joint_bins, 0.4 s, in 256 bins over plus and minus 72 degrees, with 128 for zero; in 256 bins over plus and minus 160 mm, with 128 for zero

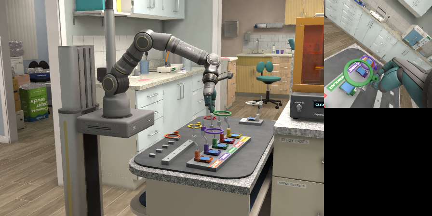R joints 9 34 22 83 -52 76 126, 551 -59 186, 16 -2 -99, -10 -100 0, 2, tips 13 28 104, 13 50 105, 6 37 53. Torso joints 547. Base. Camera 957 -1467 481, -40 90 -19, 91 41 -1

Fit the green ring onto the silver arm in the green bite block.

128 126 127 132 126 125 133 0 128 128 128 128 128 128 128 128 128 128 128 128 128
